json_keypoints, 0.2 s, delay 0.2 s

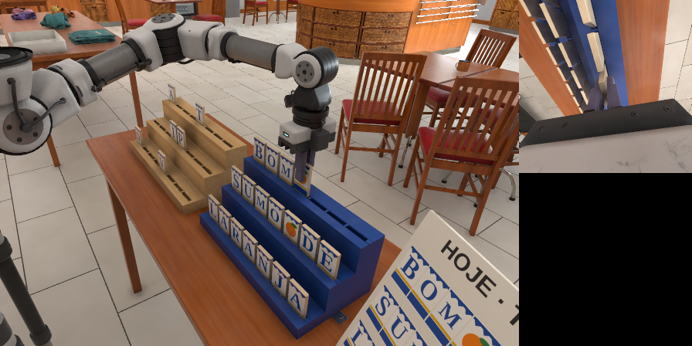R 715 -243 199, 0 1 -100, 100 0 0, 7. Base. Camera 269 -709 592, 49 69 -52, 82 -57 2
{"arm": {"points": [714.7, -243.4, 319.3, 701.0, -242.5, 199.3, 728.2, -242.5, 199.3]}, "base": [0.0, 0.0, 0.000]}

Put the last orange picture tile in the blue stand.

{"arm": {"points": [714.5, -242.2, 303.4, 704.1, -242.4, 183.4, 724.4, -242.4, 183.3]}}
